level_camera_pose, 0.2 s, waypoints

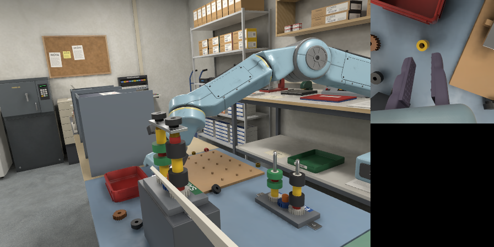R -85 272 622, -42 87 28, 56 0 83, 23. Camera 344, -2 22 98, 100 8 0
R479568406458587528556500583023

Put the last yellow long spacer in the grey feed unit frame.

R479568406458587527556501583023
